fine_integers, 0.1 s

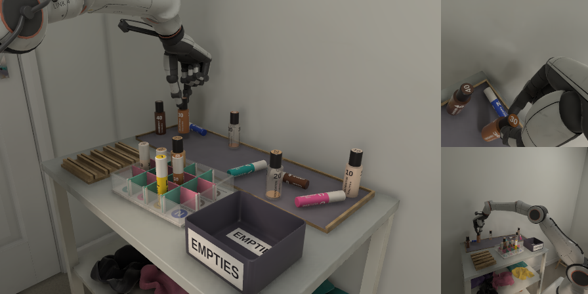R 814 278 936, 1 -1 -100, 96 29 1, 8, tips 21 45 176, 23 86 177, 10 64 89, -14 60 80, -31 59 72. Base. Camera 115 -455 1200, 71 60 -38, 65 -76 1
81431,27800,93648,18695,25101,34,834,2130,4540,17590,2269,8595,17726,967,6412,8878,-1410,6023,7970,-3104,5919,7221,0,0,0

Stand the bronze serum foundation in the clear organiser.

78947,24724,95633,17809,25742,21,0,2229,5487,17334,2398,7645,17432,963,6443,8873,-1421,6062,7914,-3033,5875,7263,-5,0,1
